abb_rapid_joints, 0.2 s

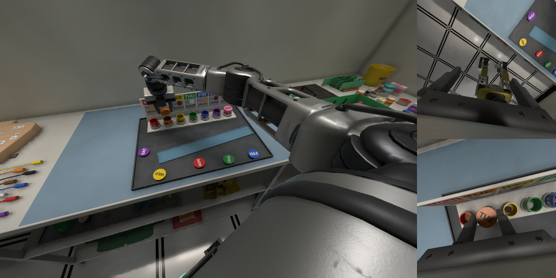R joints 81 23 -80 55 -117 79 -125, 650 -208 103, 32 -12 -94, -36 -93 0, 44. L joints 145 43 -104 113 -44 98 -112, 305 154 373, 0 0 -100, 0 -100 0, 110. Torso joints 407. Base. Head -37 46. Camera 105 -48 461, 56 -42 -72, -60 -80 0
T_ROB_R: MoveAbsJ [80.9,22.5,-80.0,55.3,-116.7,78.9,-125.1], vmax, fine, tool0;
T_ROB_R: g_MoveTo 44.2;
T_ROB_L: MoveAbsJ [144.8,43.1,-103.7,112.8,-44.4,98.2,-111.8], vmax, fine, tool0;
T_ROB_L: g_MoveTo 110.0;
Set_torso [407.0];
Set_base [0.0,0.0,0.0];
Set_head [-36.7,45.8];

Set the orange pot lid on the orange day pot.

T_ROB_R: MoveAbsJ [78.9,22.4,-80.6,54.8,-117.5,76.6,-124.6], vmax, fine, tool0;
T_ROB_R: g_MoveTo 39.6;
T_ROB_L: MoveAbsJ [144.8,43.0,-103.7,112.7,-44.4,98.2,-111.8], vmax, fine, tool0;
Set_base [0.2,0.0,0.0];
Set_head [-36.6,45.8];
